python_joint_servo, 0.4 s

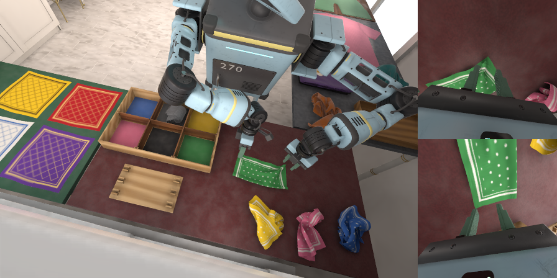R joints 113 -5 -114 105 67 -73 30, 370 78 55, 30 1 -95, 95 -5 30, 40. L joints 106 65 -105 125 76 -75 22, 378 293 64, 0 0 -100, 66 75 0, 34. Torso joints 447. Base. Camera 785 -43 793, -51 -4 -86, -22 97 9
right.servo_j([1.977, -0.086, -1.990, 1.838, 1.175, -1.277, 0.523])
right.gripper.move(0.040)
left.servo_j([1.850, 1.134, -1.832, 2.190, 1.318, -1.309, 0.377])
left.gripper.move(0.034)
torso.move(0.447)
base.move(0.000, 0.000, 0.000)

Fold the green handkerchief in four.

right.servo_j([1.979, -0.061, -1.933, 1.801, 1.272, -1.282, 0.491])
left.servo_j([1.884, 1.179, -1.800, 2.212, 1.366, -1.352, 0.399])
